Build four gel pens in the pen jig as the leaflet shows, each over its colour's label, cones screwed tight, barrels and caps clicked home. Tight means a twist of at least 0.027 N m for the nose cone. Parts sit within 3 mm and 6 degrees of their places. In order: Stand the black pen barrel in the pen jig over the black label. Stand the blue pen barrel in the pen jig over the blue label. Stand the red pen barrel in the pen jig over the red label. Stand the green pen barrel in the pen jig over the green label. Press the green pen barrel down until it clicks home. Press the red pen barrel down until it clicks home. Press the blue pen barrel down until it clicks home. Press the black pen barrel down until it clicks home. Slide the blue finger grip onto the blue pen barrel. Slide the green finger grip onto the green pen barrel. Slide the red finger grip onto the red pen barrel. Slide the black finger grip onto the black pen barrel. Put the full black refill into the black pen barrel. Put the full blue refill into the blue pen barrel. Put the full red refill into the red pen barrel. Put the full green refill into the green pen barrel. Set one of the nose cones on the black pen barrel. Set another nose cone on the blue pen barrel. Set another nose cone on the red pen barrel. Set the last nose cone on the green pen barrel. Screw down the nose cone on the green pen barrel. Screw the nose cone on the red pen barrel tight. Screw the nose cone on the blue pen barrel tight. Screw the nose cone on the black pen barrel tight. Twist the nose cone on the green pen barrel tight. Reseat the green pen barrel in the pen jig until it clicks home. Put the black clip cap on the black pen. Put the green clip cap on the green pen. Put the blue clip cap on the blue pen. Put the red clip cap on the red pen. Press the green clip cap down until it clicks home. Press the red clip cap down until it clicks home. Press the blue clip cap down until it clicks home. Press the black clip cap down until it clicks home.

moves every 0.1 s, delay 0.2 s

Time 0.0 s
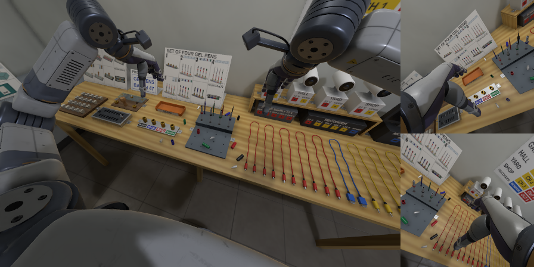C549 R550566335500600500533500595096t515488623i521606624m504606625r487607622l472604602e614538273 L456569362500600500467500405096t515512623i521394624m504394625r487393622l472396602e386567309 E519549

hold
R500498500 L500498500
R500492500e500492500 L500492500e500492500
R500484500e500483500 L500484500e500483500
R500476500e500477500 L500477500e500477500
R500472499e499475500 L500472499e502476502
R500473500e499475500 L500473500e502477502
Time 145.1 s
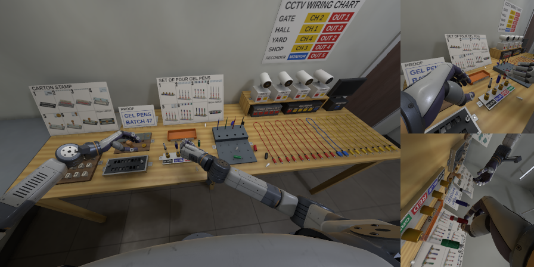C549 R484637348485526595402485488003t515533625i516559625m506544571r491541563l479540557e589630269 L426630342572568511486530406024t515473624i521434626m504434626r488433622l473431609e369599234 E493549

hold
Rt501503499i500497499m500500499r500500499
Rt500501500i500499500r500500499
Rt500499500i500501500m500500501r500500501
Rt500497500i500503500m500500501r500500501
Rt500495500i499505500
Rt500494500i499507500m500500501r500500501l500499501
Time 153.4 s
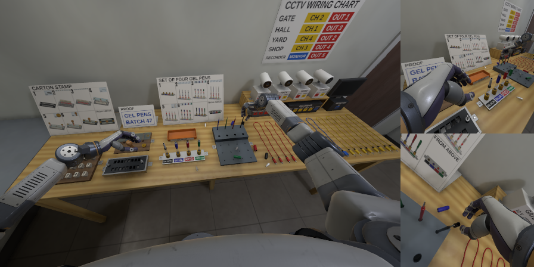C549 R573650412500600500475500597024t515527624i523566625m506567625r490540566l479539560e592593308 L426630342572568511486530406024t515473624i521434626m504434626r488433622l473431609e369599234 E493549

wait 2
R501510499
R501519498
R501524497499501500500
R501521498
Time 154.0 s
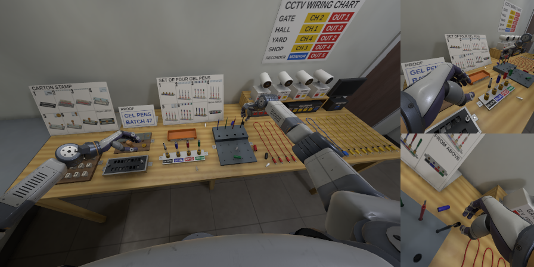C549 R573654411500600500475499597024t515527624i523566625m506567625r490540566l479539560e591595308 L426630342572568511486530406024t515473624i521434626m504434626r488433622l473431609e369599235 E493549

R500517499
R500512500
hold
R500502500
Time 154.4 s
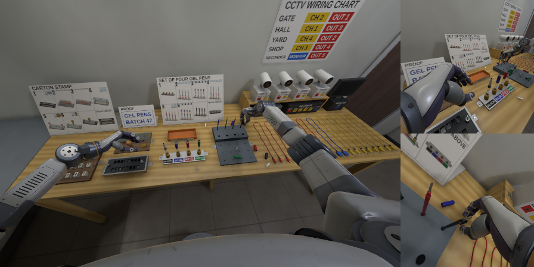C549 R573660411500600500475500597024t515527624i523566625m506567625r490540566l479539560e588597308 L426630342572568511486530406024t515473624i521434626m504434626r488433622l473431609e369599234 E493549

hold
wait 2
Rt500505500i500495500m500495500
hold
Rt500505500i500495500m500495500
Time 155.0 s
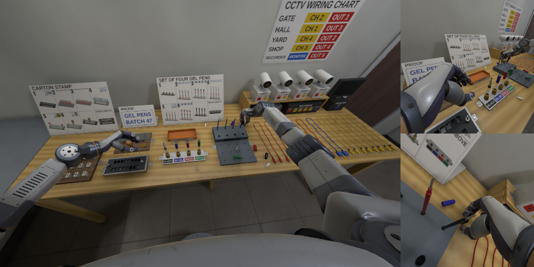C549 R573661411500600500476500597022t515528624i523565625m506565625r490540566l479539560e588597308 L426630342572568511486530406024t515473624i521434626m504434626r488433622l473431609e369599234 E493549

Rt500505500i500495500m500495500
Rt500504500i500495500m500495500
Rt500505500i500495500m500495500
Rt500500499i500499500m500495500
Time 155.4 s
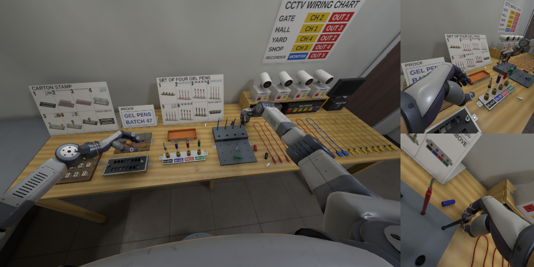C549 R573661411500600500476500597010t515534625i524559626m506559625r490540566l479539560e588597308 L426630342572568511486530406024t515473624i521434626m504434626r488433622l473431609e369599234 E493549

Rt500504499i500498499m500499499
Rt501507497i499497498m500499498r500500497l500500498
Rt501506498i499498499m500500499l501500497
Rm500498499r500500497
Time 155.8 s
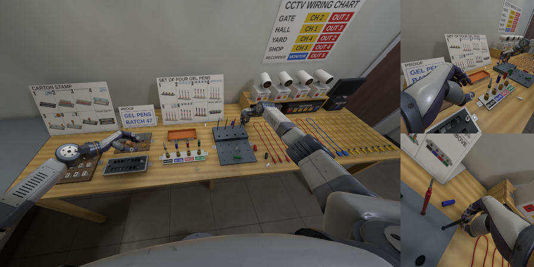C549 R573661411500600500476500597008t515534625i524557625m506557626r490540566l479539560e588597308 L426630342572568511486530406024t515473624i521434626m504434626r488433622l473431609e369599234 E493549

Rt500504499i500497499r500500497l500501498
Rr500501498
hold
hold
